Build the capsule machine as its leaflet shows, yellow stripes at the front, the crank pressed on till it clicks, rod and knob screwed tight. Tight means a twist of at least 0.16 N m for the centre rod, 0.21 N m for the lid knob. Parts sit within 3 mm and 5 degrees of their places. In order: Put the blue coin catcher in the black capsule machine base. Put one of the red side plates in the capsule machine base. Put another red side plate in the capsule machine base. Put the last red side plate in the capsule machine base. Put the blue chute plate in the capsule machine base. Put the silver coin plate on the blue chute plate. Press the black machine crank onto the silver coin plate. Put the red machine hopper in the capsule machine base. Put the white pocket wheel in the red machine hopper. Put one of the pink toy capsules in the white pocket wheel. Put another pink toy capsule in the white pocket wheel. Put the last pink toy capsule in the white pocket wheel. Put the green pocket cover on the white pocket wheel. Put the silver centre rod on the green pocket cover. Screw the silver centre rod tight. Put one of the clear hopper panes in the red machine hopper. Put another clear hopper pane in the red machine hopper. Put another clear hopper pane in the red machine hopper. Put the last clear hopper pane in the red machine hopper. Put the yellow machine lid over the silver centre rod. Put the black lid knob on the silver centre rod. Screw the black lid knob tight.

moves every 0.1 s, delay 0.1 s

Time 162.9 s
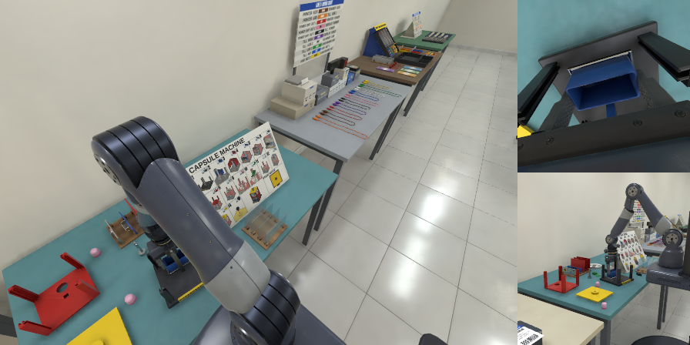C543 R424686334506599491582501558083e450550318

hold
R500500500500500500514
R500500500500500500512
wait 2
R501499500
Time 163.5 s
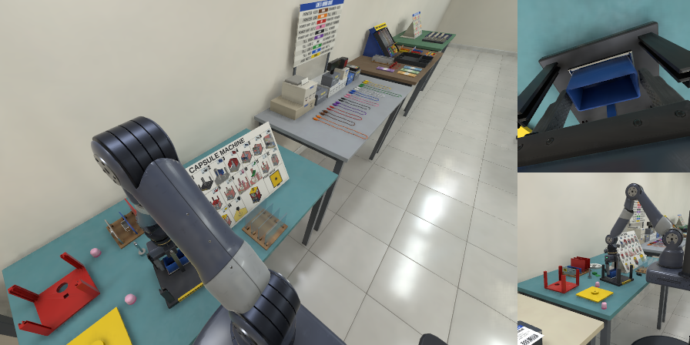C543 R424686334506599491582501558095e449550318

R501492500
R501482500
R501472499501500501500
R500464500
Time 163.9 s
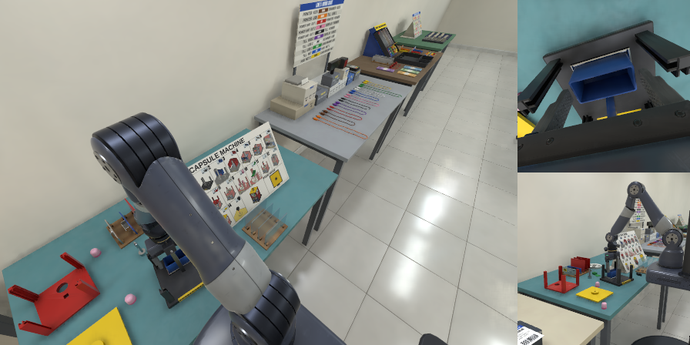C543 R424682334506599491582501558095e452548316

R495459505500499500500
R488457511500498500500
R477471521501498501500
R468489530501497501460
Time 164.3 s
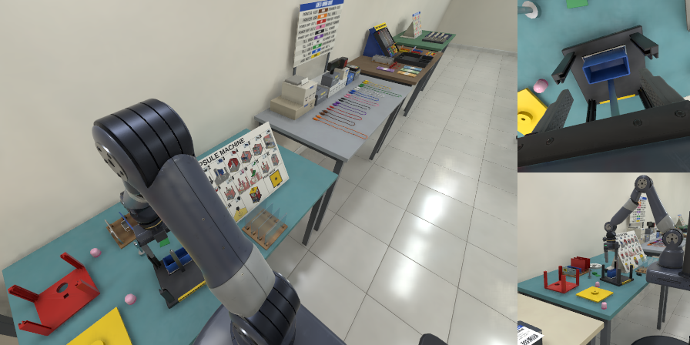C543 R421665336505600492581501559095e460539310

R462500535501496501460
R460502536502495501460
R461502535502495502460
R462501534502496502460
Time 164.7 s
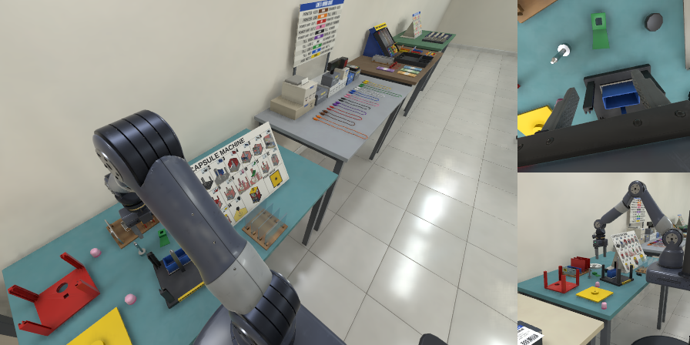C543 R403662353504600495576501564072e453547316

R462500534502496502460
R462501534502496502467
R461501535502496502500
R462501535502496502500
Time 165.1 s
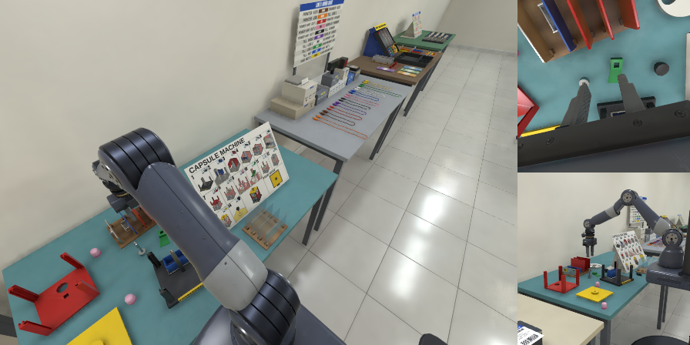C543 R386663368502600497572501569036e444559324

R464500533502496502500
R467500529502496501500
R475500522502497501500
R484500514501498501500
